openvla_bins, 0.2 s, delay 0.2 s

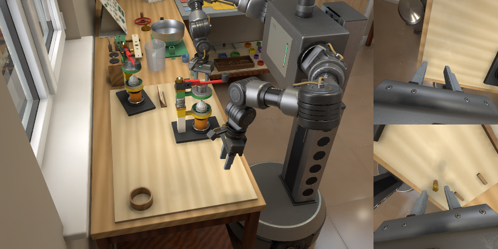R 73 -206 1755, 2 77 63, -92 -23 31, 42. L 133 125 1219, -16 78 60, -19 -62 76, 42. Base. Camera 1046, -2 -77 -63

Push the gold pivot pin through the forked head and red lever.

128 128 128 128 128 128 97 135 130 126 127 130 129 97 128 128 128
